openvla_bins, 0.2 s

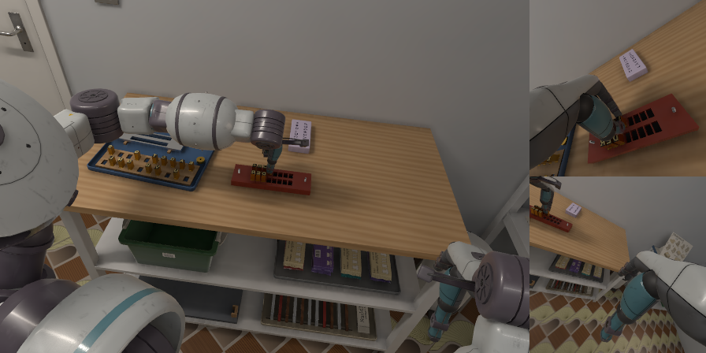R 318 216 662, -6 72 69, 43 -60 67, 119, tips 21 -13 152, 30 130 154, 6 130 155. L 17 -37 1159, -6 72 69, -1 69 -72, 2, tips 21 -42 153, 24 -72 155, 9 -56 79. Base. Camera 831, 6 -72 -69

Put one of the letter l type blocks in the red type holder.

128 128 128 128 128 128 255 128 128 128 128 128 128 128 128 128 128 131 130 128 128 128 1 128 128 128 128 128 128 128 128 128 128 128 128
